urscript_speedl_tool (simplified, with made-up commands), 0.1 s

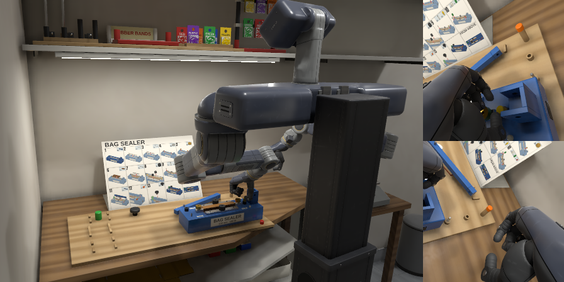R 269 486 1423, -1 100 0, -90 -1 43, 10, tips 17 30 107, 18 65 108, 7 44 74, -10 40 66, -22 39 60. L 140 567 1296, -1 100 2, 69 2 -72, 9, tips 18 -30 107, 18 -65 108, 6 -43 74, -10 -40 66, -22 -39 59. Base. Camera 657, 1 25 97, 100 -3 0

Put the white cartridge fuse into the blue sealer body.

right: speedl(in_tool([0.096, 0.121, 0.119, 0.00, 0.02, -0.66]), a=5)
right: rq_move(228)
right: set_thumb([0.000, 0.000, 0.000])
right: set_index([0.000, 0.000, 0.000])
right: set_middle([0.000, 0.000, 0.000])
right: set_ring([0.000, 0.000, 0.000])
right: set_little([0.000, 0.000, 0.000])
left: speedl(in_tool([-0.153, -0.127, -0.065, 0.00, 0.01, 0.57]), a=5)
left: rq_move(230)
left: set_thumb([0.000, 0.000, 0.000])
left: set_index([0.000, 0.000, 0.000])
left: set_middle([0.000, 0.000, 0.000])
left: set_ring([0.000, 0.000, 0.000])
left: set_little([0.000, 0.000, 0.000])
set_base([0.000, 0.000, 0.00])
